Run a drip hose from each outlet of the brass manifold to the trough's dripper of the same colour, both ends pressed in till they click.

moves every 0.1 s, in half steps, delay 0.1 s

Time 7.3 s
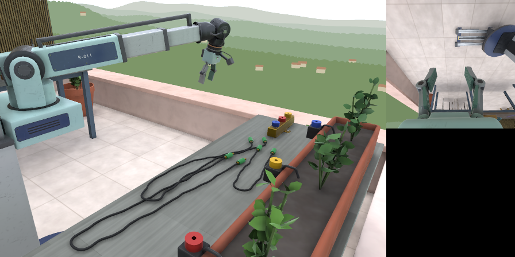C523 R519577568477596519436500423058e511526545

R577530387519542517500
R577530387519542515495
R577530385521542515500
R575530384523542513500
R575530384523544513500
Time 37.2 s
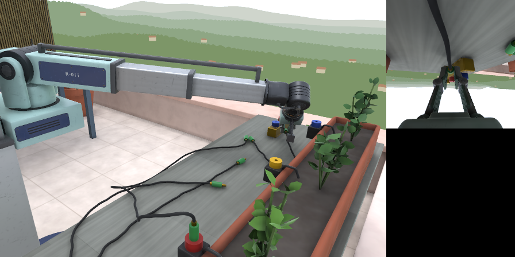C523 R588603498511579560402500519014e557555468

R507450476453486507500
R509452477453486507500
R509452477452486505500
R510454475452486505500
R509454477452486503500
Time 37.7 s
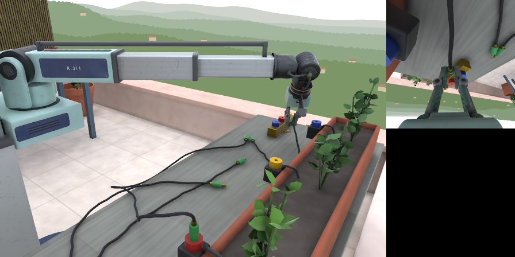C523 R590593493502595530400500509014e564538479

R512456475452486501500
R512456475452486501500
R512456475452486501500
R514458473452488499500
R514458473452486499500
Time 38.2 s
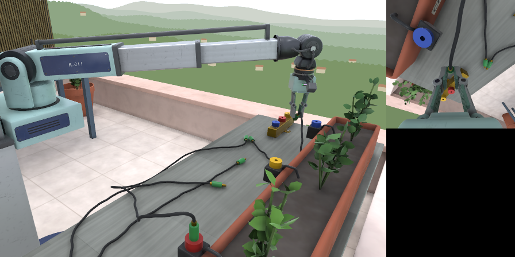C523 R592584488500600496400500499014e567528491

R516460471452486497500
R516464471452486497500
R518466469452486495500
R520468467452486495500
R522472465452486493500
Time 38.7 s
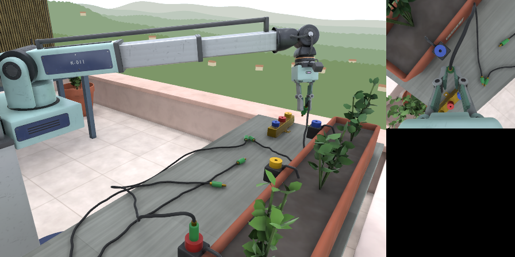C523 R595576481504593463401500489014e568525502

R524480465454488493500
R524490465460490494500
R524500469470492494500
R517508481482494497500
R509510491490496497500
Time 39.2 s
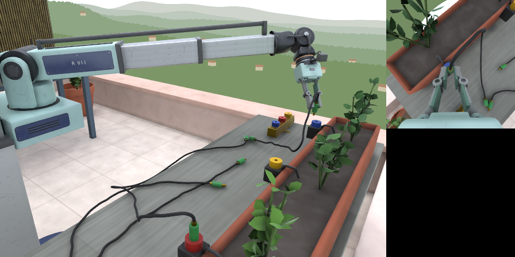C523 R600573474512578439402500481014e569531507

R502510498
hold
R500504500
hold
hold
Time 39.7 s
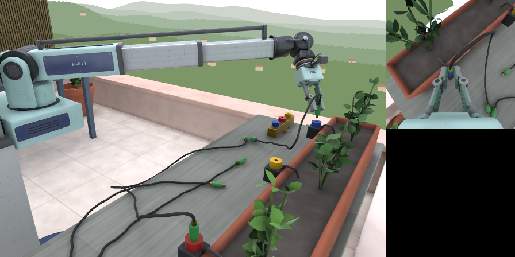C523 R601574474513577437402500480014e569532508

hold
hold
hold
R502506500
R502514500
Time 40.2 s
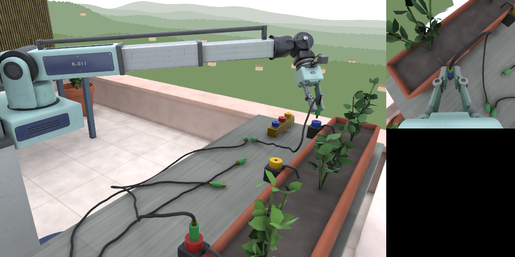C523 R601575474513577437402500480014e569533508

R502520500
R502522500
R500522500
R500524500
R500528498502500500500
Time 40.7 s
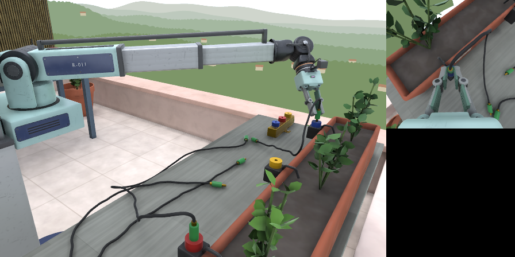C523 R601578474513576437402500480014e569536508

R500534498504500502500
R500538498506500502500
R500544498
R500544498
R502540498
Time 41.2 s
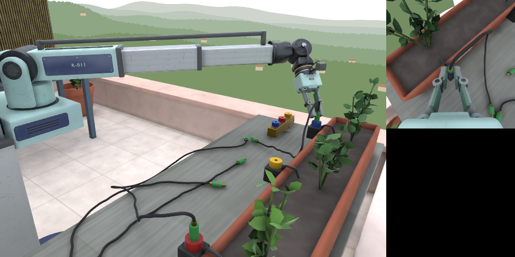C523 R601580474514576437402501479014e569539508

R502520498
R502506498504500504500
R500500500
R500496500500500502500
R500494500
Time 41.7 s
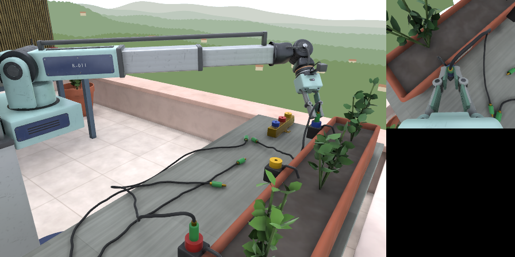C523 R601580474513577437402500480014e569538507

hold
hold
R500494500500500500532
hold
hold
hold
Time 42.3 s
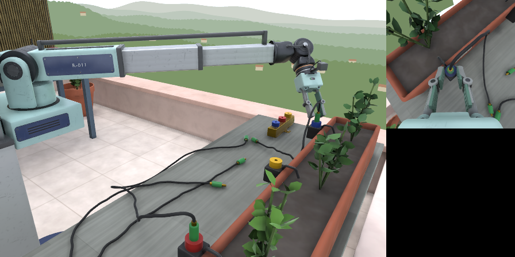C523 R601579474513577437402500480047e569537507

hold
hold
R500500502
R497494510
R495486520
R488474535508500502500
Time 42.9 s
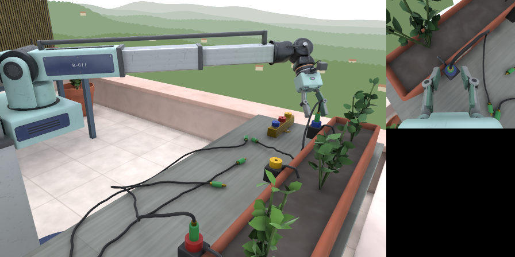C523 R601579475513577437402500480046e569536508

R481470545518500503500
R471478544532498506500
R460492538540498508500
R452506529545498511500
R450514525547498511500
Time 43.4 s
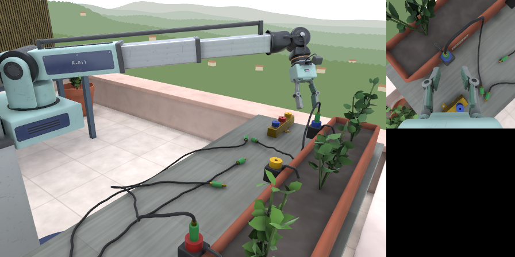C523 R595575483510589455402500479046e564527507

R448520523549496511500
R449522519549496511500
R449524517549496511500
R449526517549498513500
R449528515549498513500
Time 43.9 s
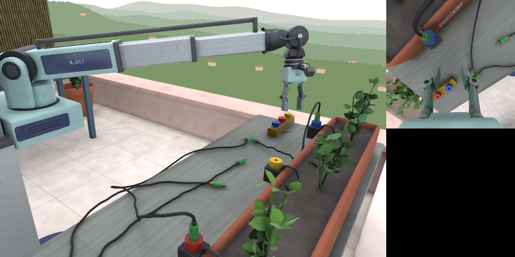C523 R584580487503599489403500476046e557526494

R449530515547498513500
R449532513547498513500
R451532513547498513500
R451534511549496513500
R453534511549496513500
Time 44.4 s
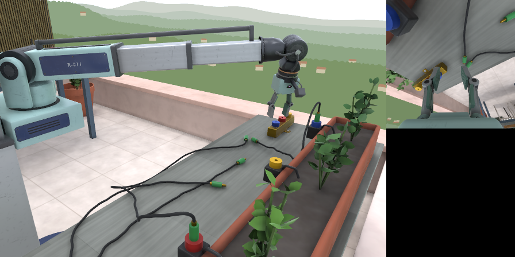C523 R573587490493597523403499474046e552533479

R453538509549496513500
R453540509547498513500
R455542509547498513500
R457544509547498513500
R466544506541498513500
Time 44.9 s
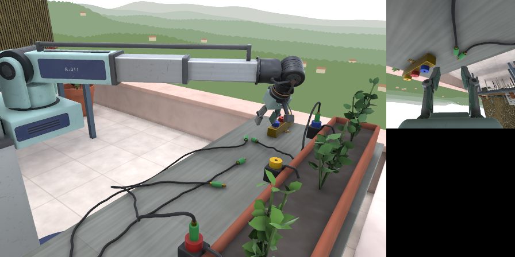C523 R564595492484582554404500472046e548548465

R474544504533498510500
R484534503522498507500
R492524502
R498514500
R500508500
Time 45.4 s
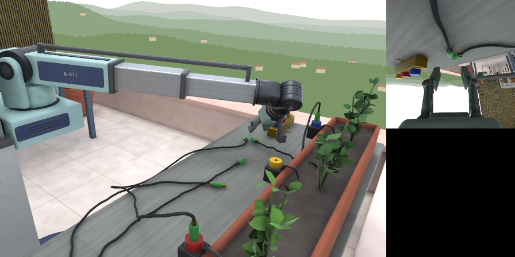C523 R560602493480572566404500471046e547559459

hold
hold
hold
R498518508500500500486
R497536512500500498484
R497552514
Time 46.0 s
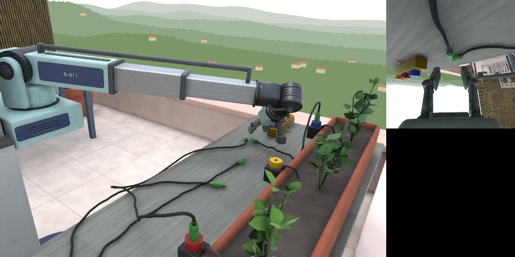C523 R560604493480572566404500471045e547562460

R499556510
R498548506
R500534502
hold
R500508500
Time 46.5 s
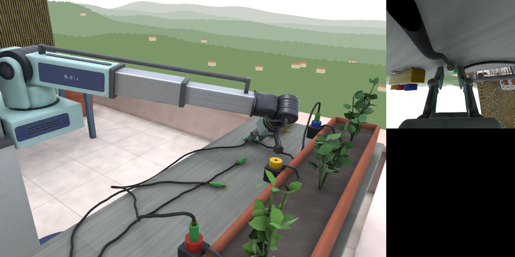C523 R560613495480572567404500471030e546569461

hold
R500500500498500500470
R500500500
hold
hold
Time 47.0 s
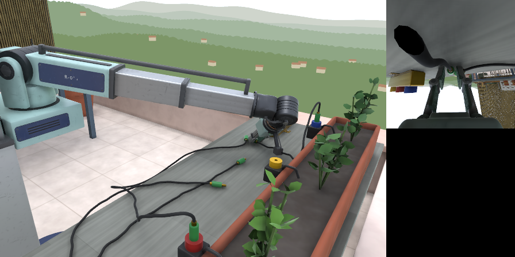C523 R560614495480573566404500471015e546569462

hold
hold
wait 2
R500488500
R500476500498500500500
R502462504486504495500
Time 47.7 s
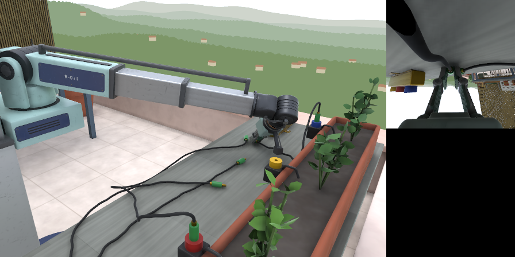C523 R560612495480573566404500471014e546568462

R505456508472508492500
R511454513461512490500
R515458517455514489500
R521462521455514489500
R521464521455514489500
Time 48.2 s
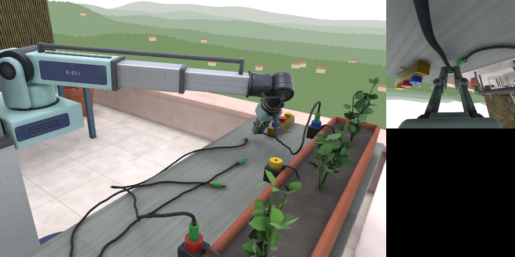C523 R562603498490588546402500479014e543552474

R523466523452514491500
R525468524452514491500
R526470526452514493500
R526472526452514493500
R526472528452514495500
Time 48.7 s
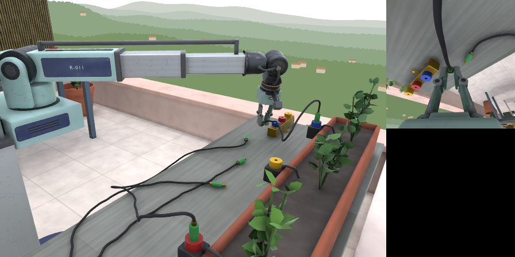C523 R567597503498599514401500489014e543541494

R526474528452514495500
R528476528452514497500
R530478528452514497500
R530478528452514499500
R530480530452514499500
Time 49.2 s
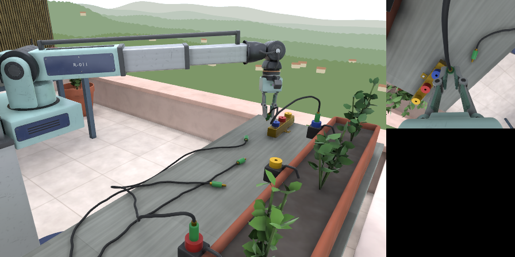C523 R573592509500598480400500499014e548537517

R530482530452514501500
R532484530452514501500
R534488530452514503500
R534496530454514503500
R528510526458512503500
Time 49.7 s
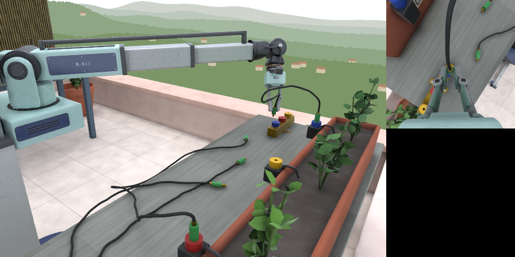C523 R580589515495585448400500509014e558541538

R521520519466510504500
R511522511478506503500
R506520504
hold
R500506500
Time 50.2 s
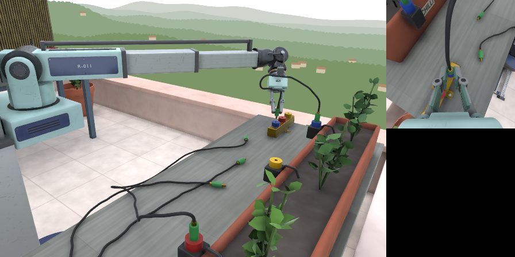C523 R583592517491576435401500514014e563549547

hold
R500502502
hold
hold
R500500500
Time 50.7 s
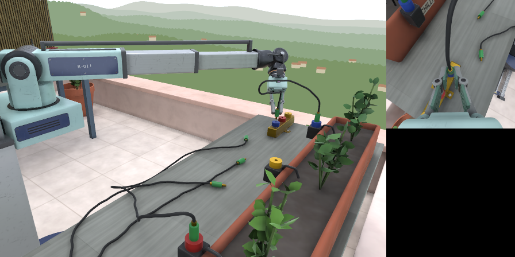C523 R583593517491576435401500514014e563549547

R500504498
R500510498
R500516498
R500518500
R500520500
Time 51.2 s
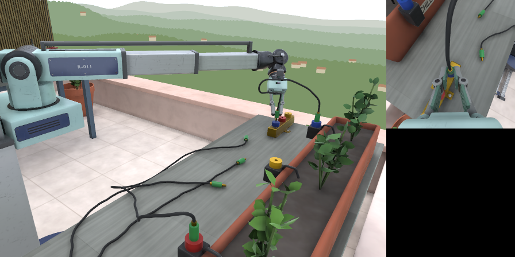C523 R583595517491576436401500514014e563551547

R500524500
R500526500
R500530500502500500500
R500536500504500500500
R500538498
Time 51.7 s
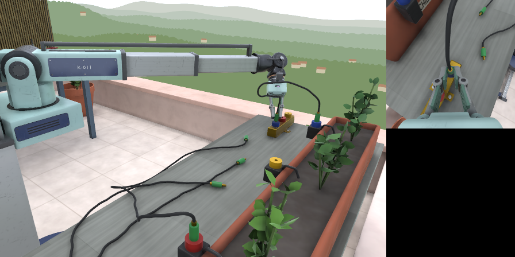C523 R583598517492575435401501514014e564554547

R500542498506500502500
hold
R500526500
R500512500504500502500
R500502500
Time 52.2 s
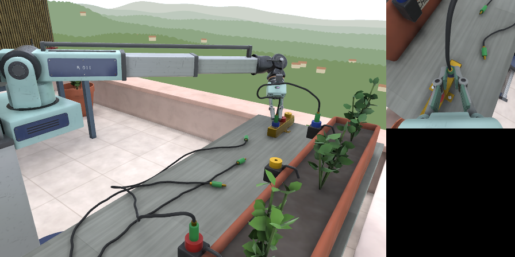C523 R583599517492576435401501514014e564555547

R500498500502500502500
R500494500
hold
hold
R500494500500500500532
hold
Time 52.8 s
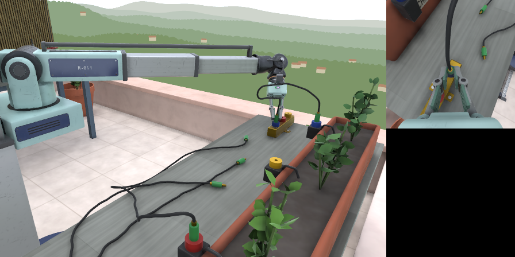C523 R583599517491576436401500514014e564554547

R500496502
hold
R500502502
R501494510
R501486520
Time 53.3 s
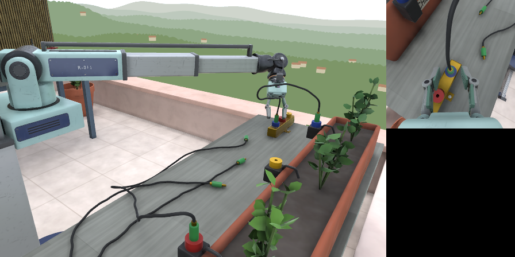C523 R583598517491576435401500514046e564554547

R490476539506502500500
R475470553512506499500
R449474543524512495500
R430480524532518494500
R418488493541522490500
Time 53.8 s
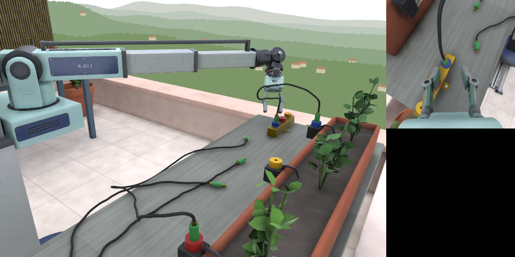C523 R578593525490581442402500518046e558546550

R416494469543524491500
R421496447543524489500
R426498437541526487500
R432500428539526486500
R435502424539528484500
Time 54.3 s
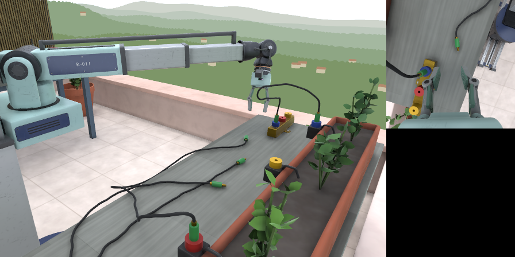C523 R561592517490595471406500535046e541538526

R439502420537528482500
R441502418535530482500
R443504418533530482500
R445506416531532480500
R445506414529532478500
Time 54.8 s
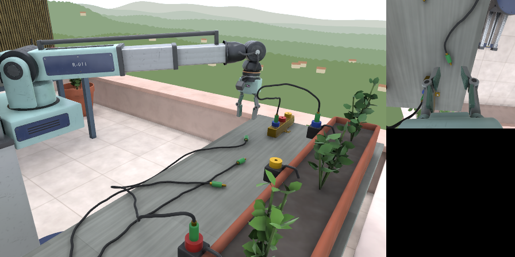C523 R549593500499600498416500554046e522537497

R447506413529534478500
R449506413527534478500
R451508413525536478500
R451508413522536475500
R451508413520538475500
